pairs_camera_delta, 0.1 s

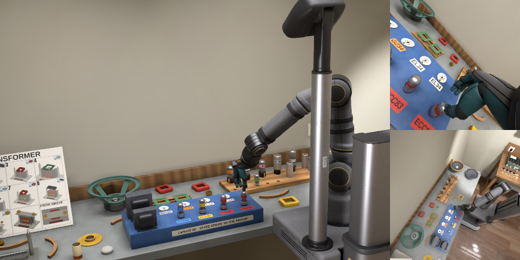R 167 206 1682, 5 97 25, -32 -23 92, 30, tips 10 18 103, 18 60 105, 3 60 106. Base. Camera 793, -5 -96 -28

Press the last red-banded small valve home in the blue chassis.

position x=-2 y=+1 z=+2 rotation rx=+0.3 ry=-0.1 rz=+0.1 grip=+2 thumb thumb_x=+5 thumb_y=-1 thumb_z=+3 index index_x=+0 index_y=+1 index_z=+0 middle middle_x=+0 middle_y=+1 middle_z=+0 | base forward=+0 left=+0 turn_left=+0.0
